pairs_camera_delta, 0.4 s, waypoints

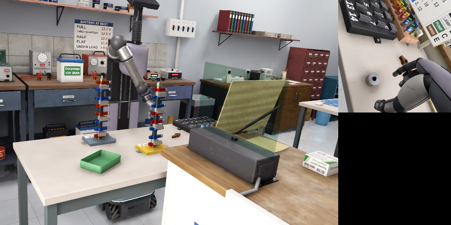R -86 37 1852, -10 96 26, 90 19 -38, 38, tips 13 4 104, 13 74 106, 5 36 62, -8 34 55. Base. Camera 586, 10 -96 -26

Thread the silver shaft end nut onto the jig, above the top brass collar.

position x=+3 y=+6 z=+7 rotation rx=+0.1 ry=-0.2 rz=-0.1 grip=+1 thumb thumb_x=+0 thumb_y=+0 thumb_z=+0 index index_x=+0 index_y=+0 index_z=+0 middle middle_x=+0 middle_y=+0 middle_z=+0 ring ring_x=+0 ring_y=+1 ring_z=+0
